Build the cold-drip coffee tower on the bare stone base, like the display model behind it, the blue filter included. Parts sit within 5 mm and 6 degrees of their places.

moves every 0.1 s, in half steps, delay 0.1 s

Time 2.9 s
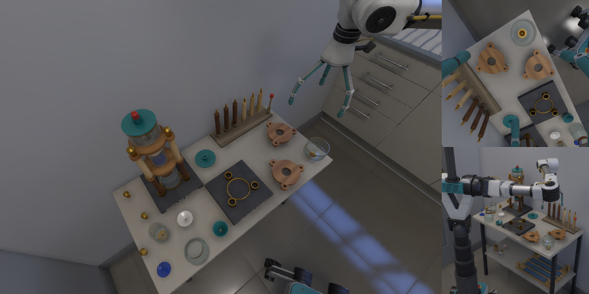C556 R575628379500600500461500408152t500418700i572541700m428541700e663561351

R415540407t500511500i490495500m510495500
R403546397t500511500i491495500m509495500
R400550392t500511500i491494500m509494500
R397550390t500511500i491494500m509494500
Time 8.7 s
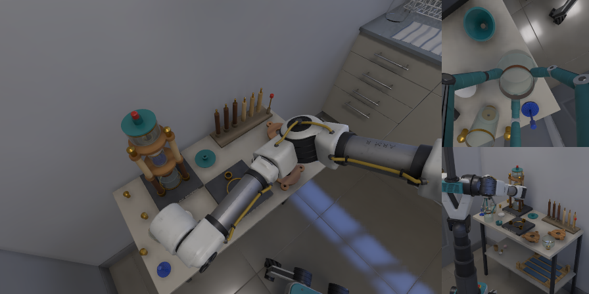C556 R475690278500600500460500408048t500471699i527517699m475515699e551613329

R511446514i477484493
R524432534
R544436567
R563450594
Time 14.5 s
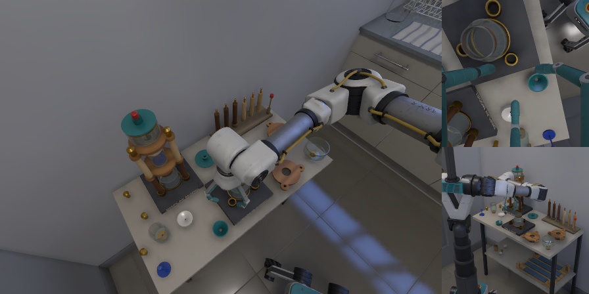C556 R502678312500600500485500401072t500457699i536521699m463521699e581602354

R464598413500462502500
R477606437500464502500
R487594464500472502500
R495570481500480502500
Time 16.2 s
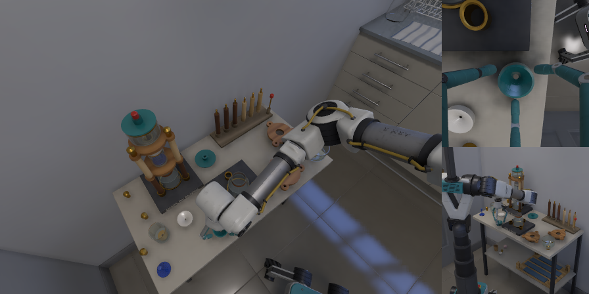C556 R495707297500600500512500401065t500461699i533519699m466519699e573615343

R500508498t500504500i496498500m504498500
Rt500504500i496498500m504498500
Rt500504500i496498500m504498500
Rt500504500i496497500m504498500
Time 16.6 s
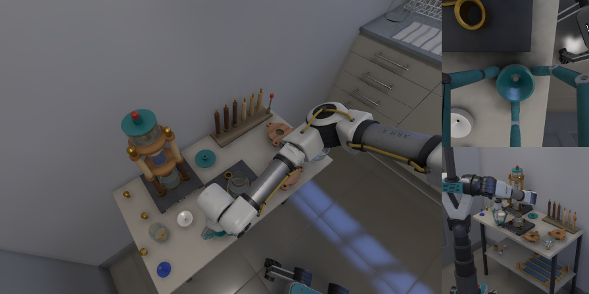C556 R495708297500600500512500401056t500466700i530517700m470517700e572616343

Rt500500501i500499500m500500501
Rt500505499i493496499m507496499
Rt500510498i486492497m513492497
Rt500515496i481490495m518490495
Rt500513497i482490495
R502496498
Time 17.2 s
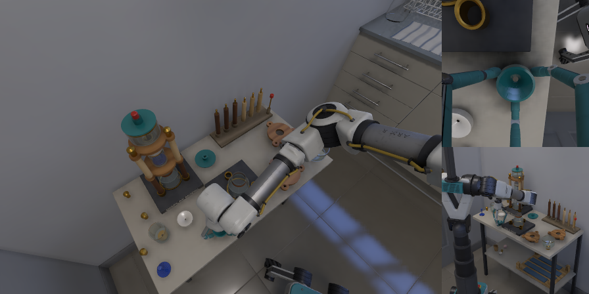C556 R495709297500600500512500401052t500468699i528517699m471517699e573616343

R502484498i483489495m517490495
R502466500i485488496m513493497
R503434504
R508404513
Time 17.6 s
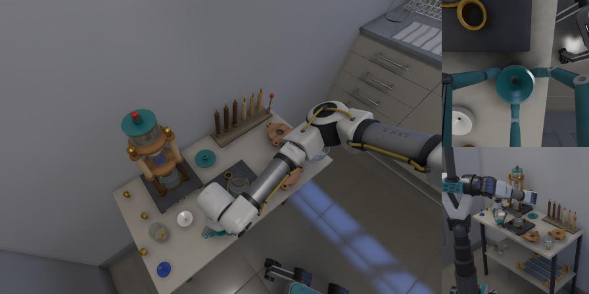C556 R495705298500600500512500401049t500469699i527517699m475514698e573614344

R516384532e522440545
R527376552
R536384575i485487496m512494497
R545394592
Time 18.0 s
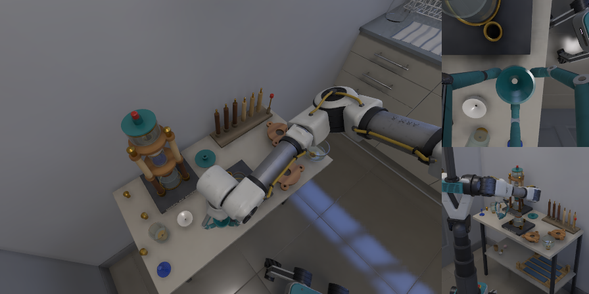C556 R498687304499600500512500401049t500469699i527517699m475515699e577605351

R549406605
R552414611
R553426615
R552440611
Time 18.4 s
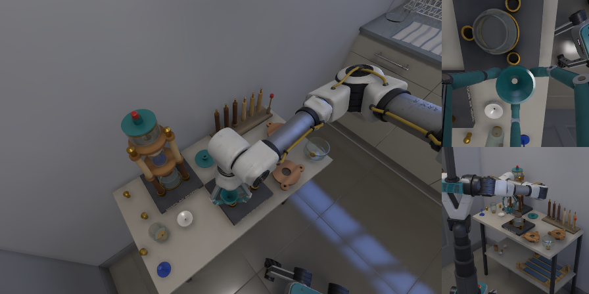C556 R506674322500600500512500401049t500469699i527516699m475515698e590596359

R545466596
R535494573
R522518545i485487495
R512530520
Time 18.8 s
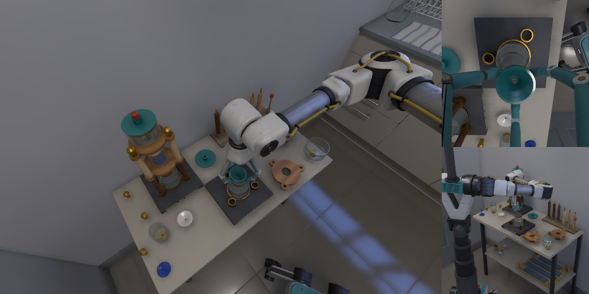C556 R513671335500600499512499401049t500469699i528516699m475515698e600591362

R505526505
hold
hold
hold
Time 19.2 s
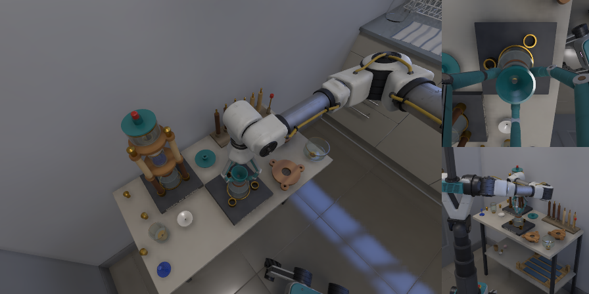C556 R513674336500600500512500401049t500469699i528516699m475515698e601592362

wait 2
R500498498502500498500i485486495
R500500498501500494500
R498504498501500492500
R497506496500500490500
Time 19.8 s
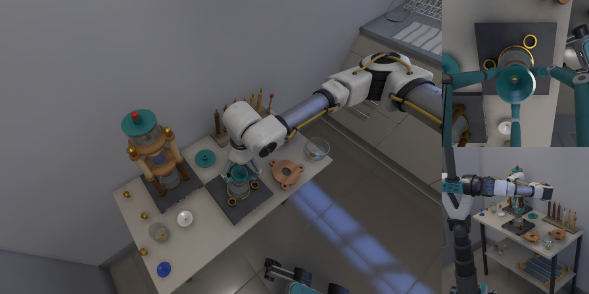C556 R513675336502600500512500401049t500469699i528515699m476515698e599593361

R500506498500500488500
R499506496500500488500m510493497
R497506496500500488500
R498506498502500487500e470500493
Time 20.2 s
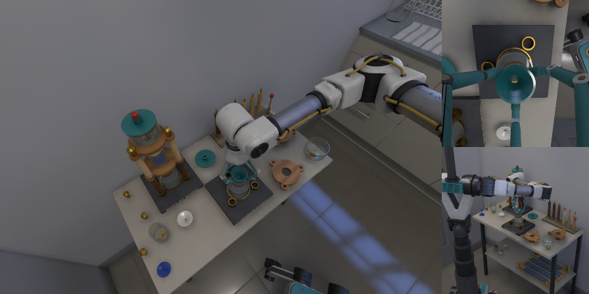C556 R513676336508600500512499401049t500469699i528515699m475515698e595594360

R499508496502500489500
R500508498503500491500
R502510498501500494500
R502512498t501512497i484487494m509494497
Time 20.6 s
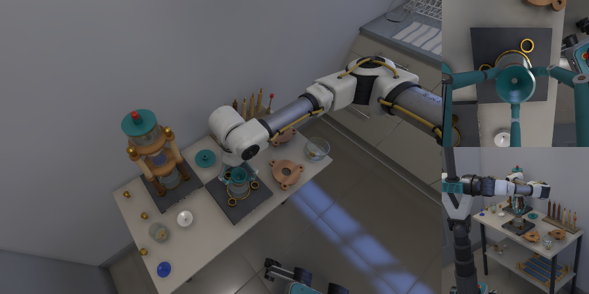C556 R513678336514599500512499401049t500469699i528515699m475514698e591594359

R502514498
R502516498
R502498498500500500500m507494500
hold
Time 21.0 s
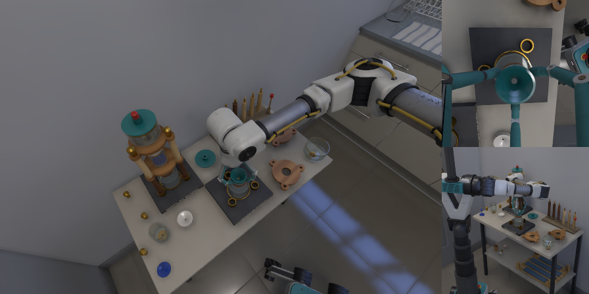C556 R513679336514599500512498401046t500470698i527514698m476514697e590595359

hold
hold
hold
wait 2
R504490497
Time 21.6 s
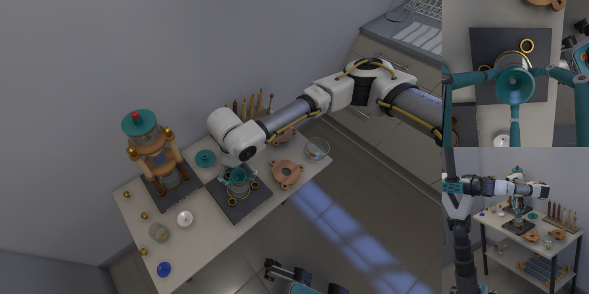C556 R513678336514599500512498401047t500470698i527514698m475514699e591595359

R504484497
R504478497t501511498i484489495m510495497
R502478498
R500482498
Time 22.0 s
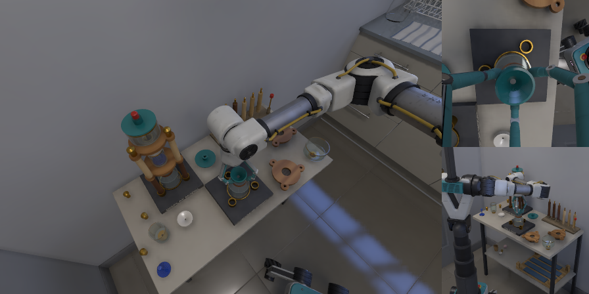C556 R513676336514599500512498401047t500470698i526515698m475514699e591594360

R500488498
hold
hold
hold
R502498498498500498500
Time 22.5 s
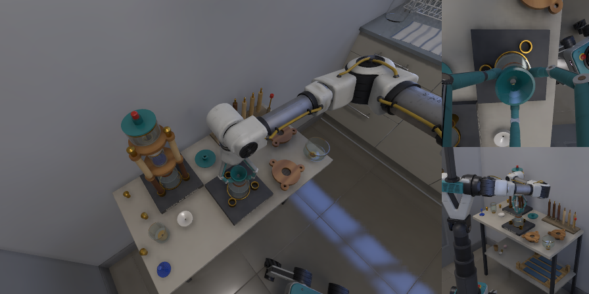C556 R513675336514599500512498401047t500470698i526515698m475514698e591593360

R502500498496500499500
R502504498494500499500
R504506497492500499500
R504508499489500498500
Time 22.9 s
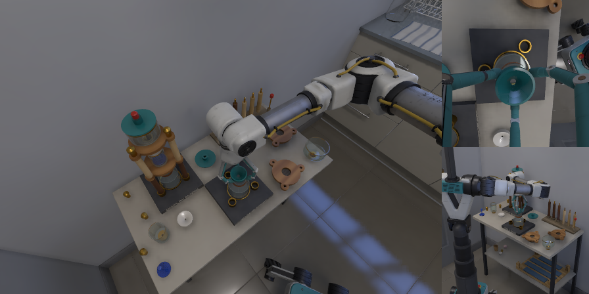C556 R513676336515599497512495401047t500470698i526515698m475514698e591594360

R504508499487500498500
R504508499487500498500
R504510497490500500500
R504512499
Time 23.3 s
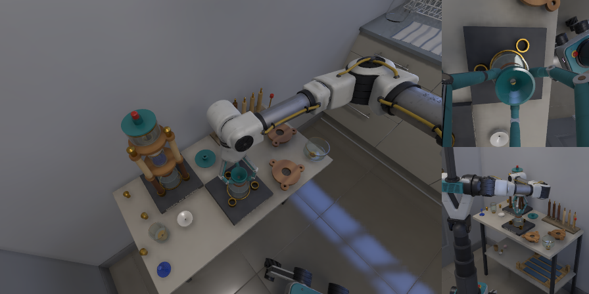C556 R514678336516598491512489401047t500470698i526515698m475514698e592594360

R502512498
R502514498t501509498i484487495
R502496498
Ri485488495
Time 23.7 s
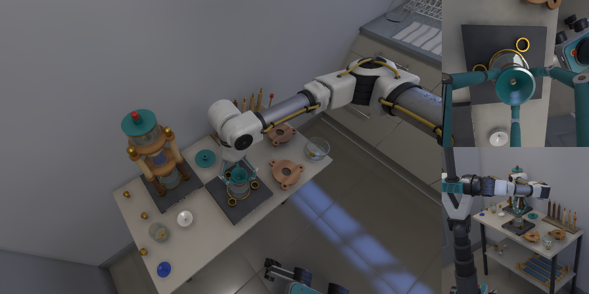C556 R514678336515598490512488401046t500470698i527514698m476515698e592594360

hold
Rt501510498i484489495
hold
hold
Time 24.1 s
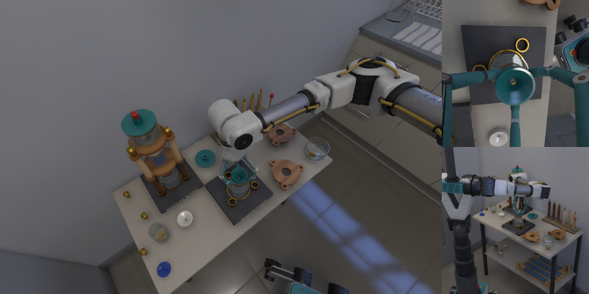C556 R514678336516598490512488401046t500470698i526515698m475514698e592594360

hold
R501500496
hold
R501502496
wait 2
R502502498
hold
R501498496
R502498498
hold
R502496500
hold
R504496497
R503494495
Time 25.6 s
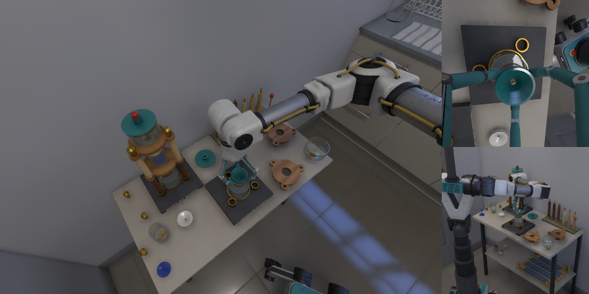C556 R514678336516598489512488401047t500470698i526515698m475514698e592594360

R503496495
R501498496
R502502498
R502504498
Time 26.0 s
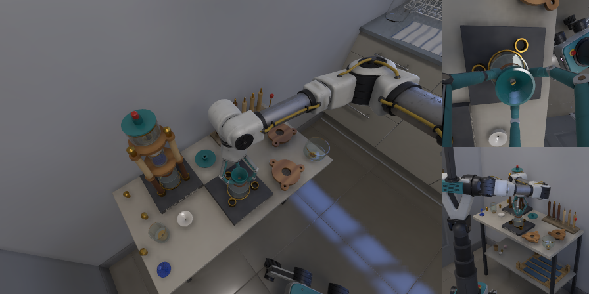C556 R514678336516598489512488401047t500470698i526515698m475514698e593594360

R502504498
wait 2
R501500496
R499498494
hold
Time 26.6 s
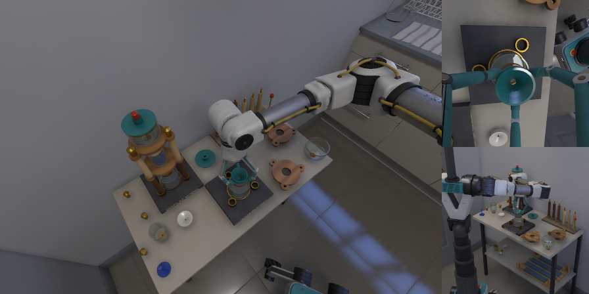C556 R514678336515598489512488401046t500470698i526515698m475514698e593594360

R497498496
R498496498
R498496498
R498494498
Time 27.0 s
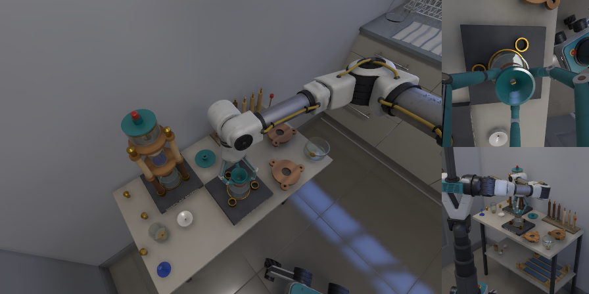C556 R514678336516598490512488401046t500470698i526515698m475514698e592595360

R498496500
R500498500t501510499i484488495m511496498
R500500500
R502502498
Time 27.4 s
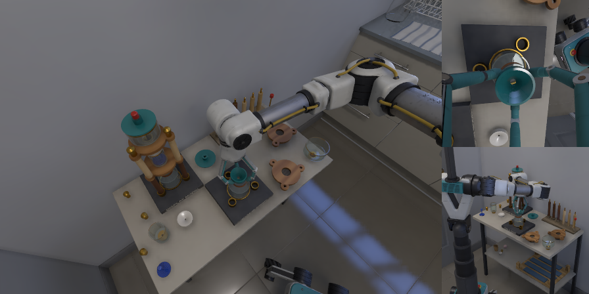C556 R513678336516598489512488401047t500470698i526515698m475514698e592595359

R502504498
R502504498
R500506498
hold
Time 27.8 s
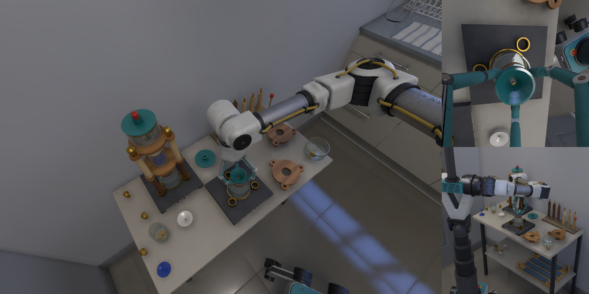C556 R513679336516598489512488401046t500470698i526515698m475515698e592595359

R502506498
R502506498498500500500
Rt501509498i489496497m510491498
R506506497498500500500i500504501m508488497
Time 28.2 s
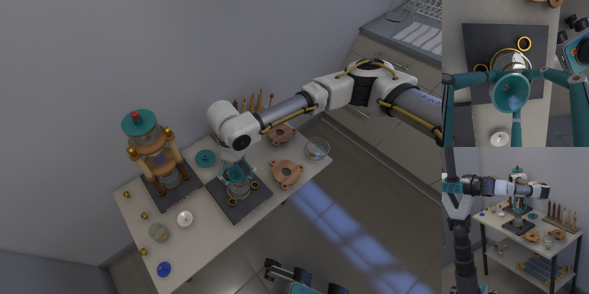C556 R513679336515598489512487402034t500473698i513504694m477517698e592595359

R506504497498500500500t501509498i503506502m508486497
R504504497498500500500t501507498i500502501m508487497
R504502497496500503500
hold
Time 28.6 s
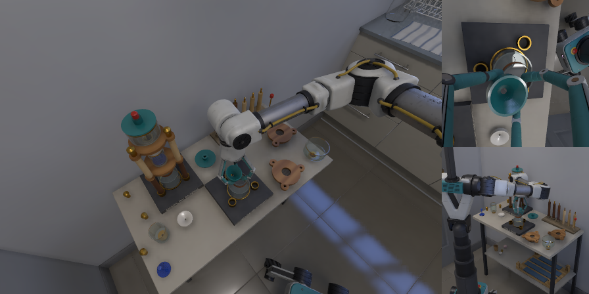C556 R513680336514598488512486402035t500472698i514509696m477515698e592595359

R506502497
hold
R504504497
hold
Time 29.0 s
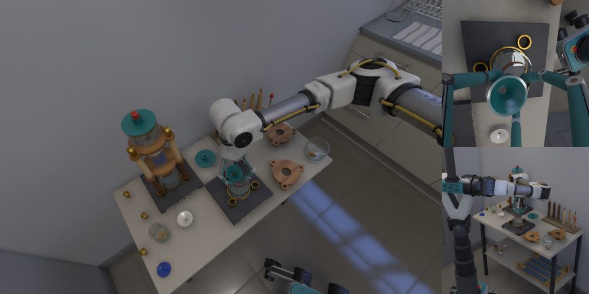C556 R513680336513598487512485402034t500472698i513508696m477515698e593595360

R504502497t501509499m507488498
R504500497
R504498499
hold
R507498495
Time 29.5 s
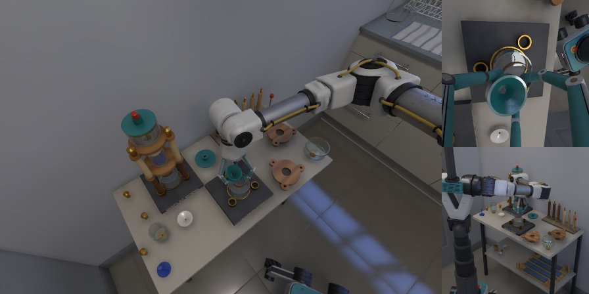C556 R513679336513598487512485402034t500473698i513508696m476514698e593595360

hold
R505498495
R501496496
R499498496t501515497i494496499m513486497
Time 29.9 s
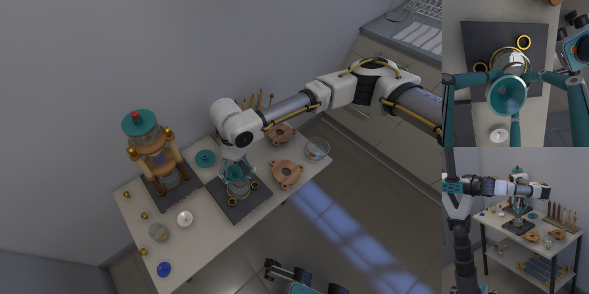C556 R513679336513598487512485402034t500472698i513508696m476513698e594595360

hold
R502498498
R502498500
R502498502
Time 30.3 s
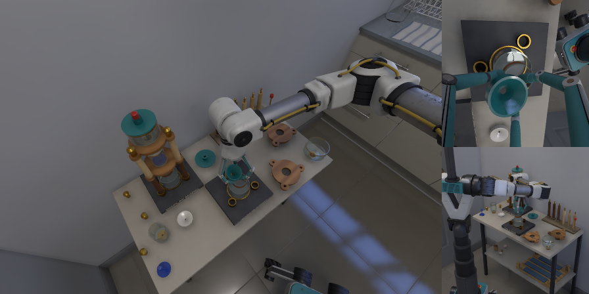C556 R512679336513598486512485402028t500475698i509505695m478513698e593595360

R505496503
R504498501t501512497i497500499m512486496
R506496499
hold
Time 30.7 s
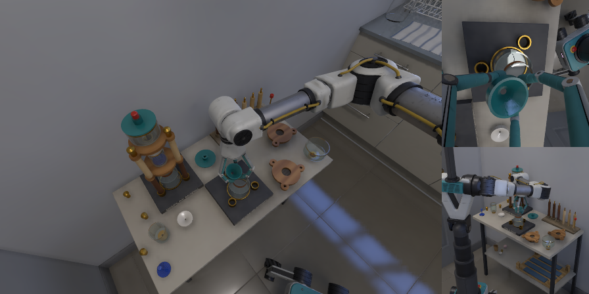C556 R513678337513598487512485402024t500479697i507505695m478510698e593594360

R506498497t500511498i496497499m519492495
R507496495
R503498495
R503500495
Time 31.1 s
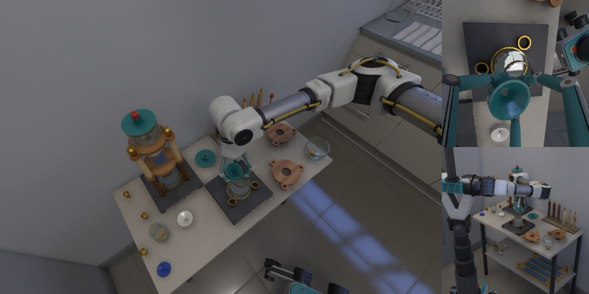C556 R513677337513598487512485402018t500482697i505503694m481512699e594594360

R502504498
hold
R502502498
R505500495
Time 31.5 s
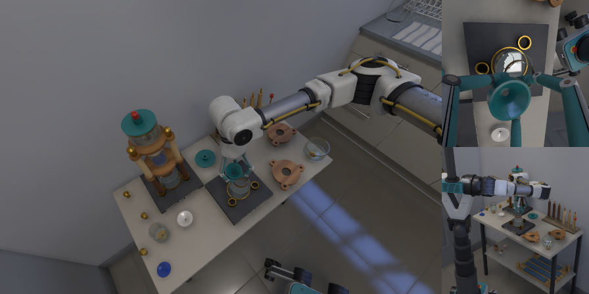C556 R512678337513598487512485402018t500482697i505503694m481512699e593594360

R507498493
R505498493
R501500496
R500502498
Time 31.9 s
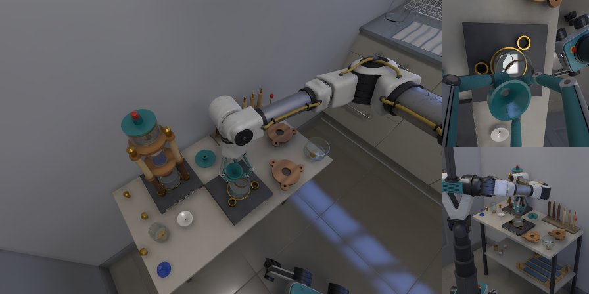C556 R513677337513598487512485402017t500482697i505503694m482512699e594594360

R500504498
hold
R505500493
R503500493
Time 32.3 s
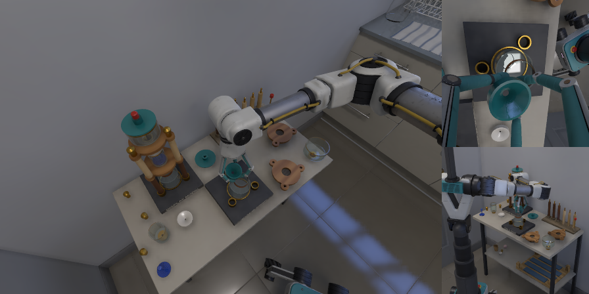C556 R512678337513598487512485402017t500482697i505503694m482512699e593594360

R501500496
hold
R499502496
R501502496
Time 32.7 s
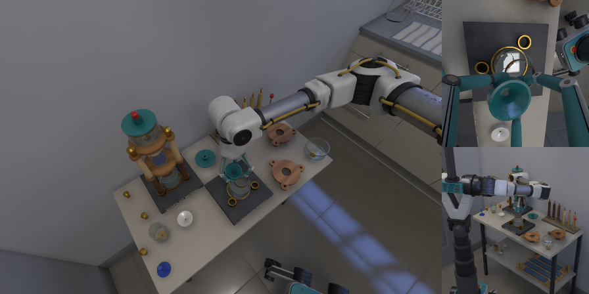C556 R512678337513598487512485402016t500483697i505503694m483512698e593594360

hold
R503500493t500511498i497498500m515488495
hold
R501500494
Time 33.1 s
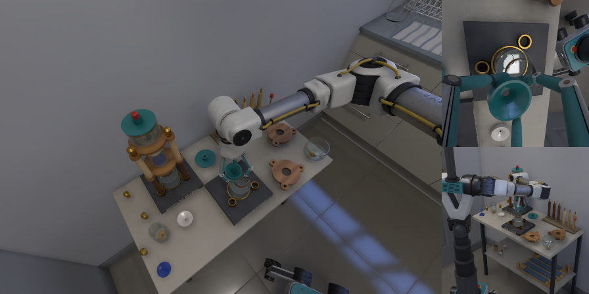C556 R512677336513598487512486402010t500486697i503501694m486510698e593594360

R501502496t500509498i497498499m515489495
R500502498t500507499i493497498m510497498
Ri492496498m510499498
R503500495t500507499i491495497m511501498
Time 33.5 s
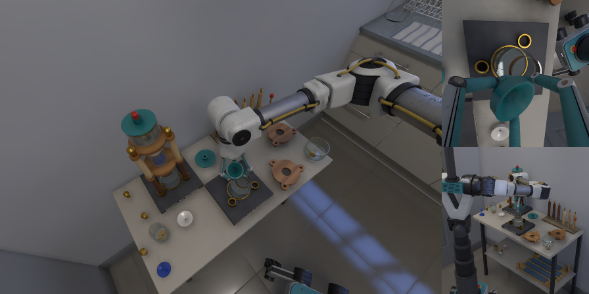C556 R512677336513598487512485402000t500493696i502502694m492503697e592595360

R503498495i491493497m513500497
Rt500507498i492493497m514500496
R502502498
R500502498t500507498i493492497m515500496
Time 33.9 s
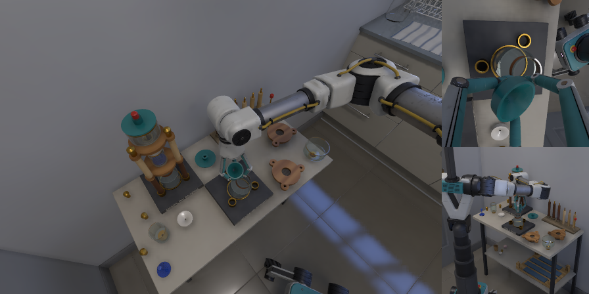C556 R512677336513598487512485402000t500493697i502502695m493504697e592594360

Rm515501496
Rm515502496
R503500495t500507498i492495497m513492495
R504498497
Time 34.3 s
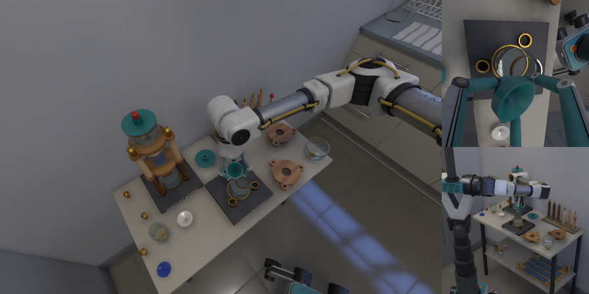C556 R511677336513598487512485402000t500494697i503502695m493504698e592595360

Rt500508497i491494497
R502500498t500509497m513494495
R500502498
Ri491494497
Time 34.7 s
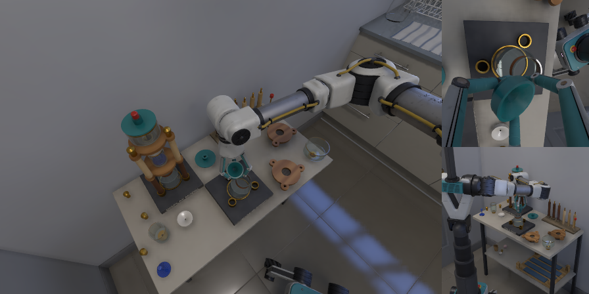C556 R511677337513598487512485402000t500494697i502502696m493502697e592595360

R501502496
R503500495m514494495
R504498497
R502500498
Ri490494496m514494494
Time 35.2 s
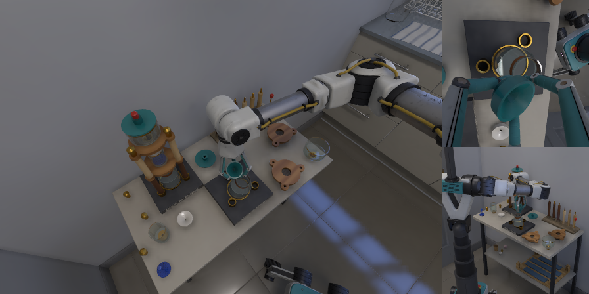C556 R511677337513598487512485402000t500494697i502502696m494502698e592595360

R502502498
R502504498
R504502497
R506500497
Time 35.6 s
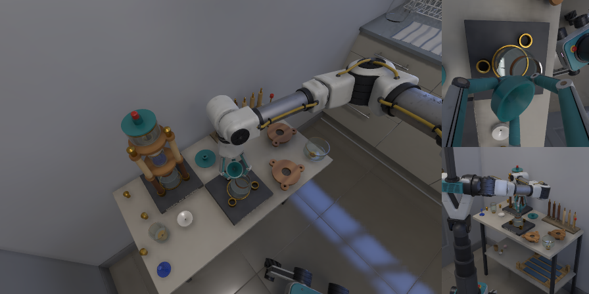C556 R511677337513598487512485402000t500494697i502502696m493502698e592595359

R504498497t500510497
R501500496
hold
R499502496
